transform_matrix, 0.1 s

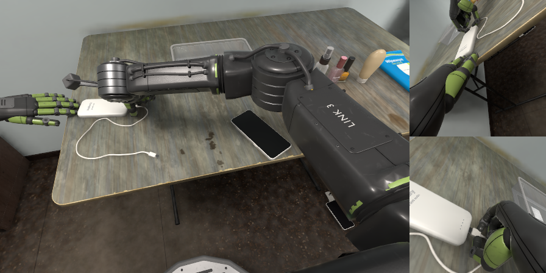R 580 68 738, 7 6 -100, 96 -27 5, 1, tips 17 35 106, 19 58 107, 7 45 63, -10 43 56, -22 42 51. L 595 327 705, 14 -21 -97, -17 96 -23, 30, tips 56 -104 75, 27 -144 97, 4 -153 102, -18 -145 98, -40 -123 85. Camera 96 -15 1191, 60 -14 -79, -23 -97 0
right matrix: 0.262 0.962 0.071 0.580 0.962 -0.266 0.062 0.068 0.079 0.052 -0.996 0.738; gripper: 0.001; thumb: 0.017 0.035 0.106; index: 0.019 0.058 0.107; middle: 0.007 0.045 0.063; ring: -0.010 0.043 0.056; little: -0.022 0.042 0.051
left matrix: -0.976 -0.167 0.141 0.595 -0.195 0.958 -0.210 0.327 -0.100 -0.232 -0.967 0.705; gripper: 0.030; thumb: 0.056 -0.104 0.075; index: 0.027 -0.144 0.097; middle: 0.004 -0.153 0.102; ring: -0.018 -0.145 0.098; little: -0.040 -0.123 0.085

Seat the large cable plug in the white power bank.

right matrix: 0.270 0.960 0.073 0.580 0.959 -0.275 0.069 0.071 0.086 0.051 -0.995 0.738; gripper: 0.000; thumb: 0.021 0.057 0.093; index: 0.023 0.036 0.090; little: -0.021 0.041 0.052
left matrix: -0.976 -0.166 0.140 0.595 -0.193 0.959 -0.208 0.325 -0.100 -0.230 -0.968 0.704; index: 0.027 -0.143 0.097; middle: 0.005 -0.153 0.102; ring: -0.018 -0.145 0.097
